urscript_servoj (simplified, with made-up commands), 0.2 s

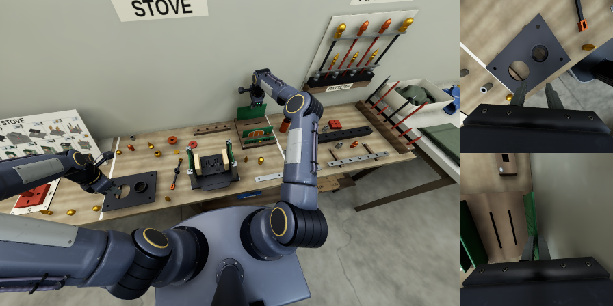R joints 13 65 19 41 -40 61 -85, 724 -290 130, 27 0 -96, 96 0 27, 8. L joints 41 16 10 114 -29 43 -56, 341 409 141, 0 -1 -100, -71 -71 1, 38. Torso joints 476. Base. Camera 41 -13 756, 52 -11 -85, -20 -98 0
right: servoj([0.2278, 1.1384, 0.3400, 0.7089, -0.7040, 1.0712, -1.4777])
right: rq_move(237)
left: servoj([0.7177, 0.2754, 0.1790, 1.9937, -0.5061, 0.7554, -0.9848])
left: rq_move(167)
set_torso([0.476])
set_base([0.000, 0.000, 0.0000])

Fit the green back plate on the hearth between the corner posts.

right: servoj([0.2260, 1.1285, 0.3405, 0.7146, -0.7035, 1.0683, -1.4746])
right: rq_move(255)
set_base([0.000, 0.000, 0.0001])
